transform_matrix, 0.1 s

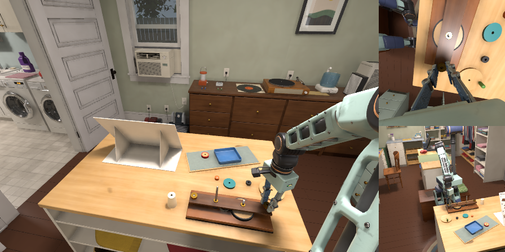R 413 -186 87, -1 0 -100, 96 27 -1, 25. Base. Camera 10 130 684, 85 -4 -52, -4 -100 0
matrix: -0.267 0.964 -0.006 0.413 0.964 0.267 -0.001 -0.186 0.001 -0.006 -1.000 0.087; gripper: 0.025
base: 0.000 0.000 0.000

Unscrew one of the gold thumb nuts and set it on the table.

matrix: -0.260 0.966 -0.007 0.412 0.966 0.260 0.007 -0.183 0.008 -0.005 -1.000 0.083; gripper: 0.014
